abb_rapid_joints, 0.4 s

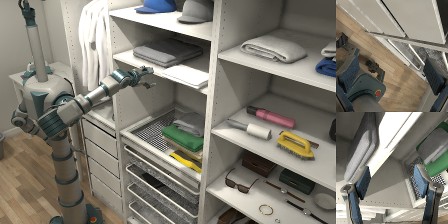R joints 58 130 -32 122 -35 34 35, 356 -430 1542, 91 30 -30, -5 -62 -78, 69. L joints -30 27 -16 76 123 -8 146, 210 298 680, 63 -27 -73, 56 -50 66, 96. Torso joints 552. Base. Camera -422 -1554 2133, 54 68 -50, 79 -62 0
T_ROB_R: MoveAbsJ [58.3,130.2,-32.1,122.0,-34.9,33.8,34.8], vmax, fine, tool0;
T_ROB_R: g_MoveTo 68.5;
T_ROB_L: MoveAbsJ [-30.3,27.2,-15.9,76.5,122.9,-8.1,146.1], vmax, fine, tool0;
T_ROB_L: g_MoveTo 96.0;
Set_torso [551.8];
Set_base [0.0,0.0,0.0];

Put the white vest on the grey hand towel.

T_ROB_R: MoveAbsJ [51.1,129.9,-39.1,119.5,-9.0,15.7,30.9], vmax, fine, tool0;
T_ROB_L: MoveAbsJ [-30.4,27.3,-15.9,76.6,122.9,-8.0,146.1], vmax, fine, tool0;
